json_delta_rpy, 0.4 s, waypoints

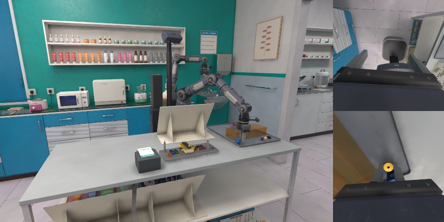R 299 -713 33, 0 0 -100, -28 -96 0, 25. L 420 150 385, 0 0 -100, 0 -100 0, 110. Base. Camera -527 -1747 537, 25 94 -23, 97 -26 -1

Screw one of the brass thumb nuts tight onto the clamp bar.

{"right": {"position": {"x": -48.4, "y": 2.6, "z": 76.0}, "rotation": {"roll": -0.2, "pitch": 0.0, "yaw": 6.8}, "grip": 0.13}, "left": {"position": {"x": -0.4, "y": 0.8, "z": 0.1}, "rotation": {"roll": -0.1, "pitch": -0.1, "yaw": 0.0}}, "base": {"forward": 0.1, "left": 0.0, "turn_left": 0.0}}
